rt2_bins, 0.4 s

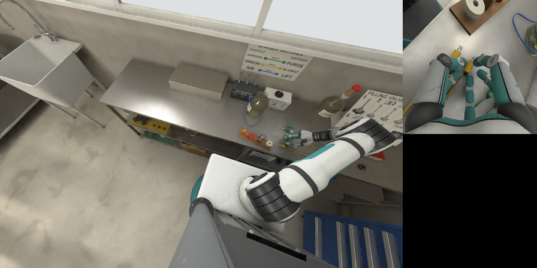R 519 -247 27, -7 67 -74, 97 -12 -20, 31, tips 0 -24 147, 23 -8 146, 14 19 147, -14 19 147, -23 -7 146. Base. Camera -1 204 909, 38 13 -92, 33 -94 0

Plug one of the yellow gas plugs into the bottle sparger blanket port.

0 128 129 126 128 128 128 229 128 134 128 122 129 128 125 124 128 131 124 128 133 129 128 128 128 128
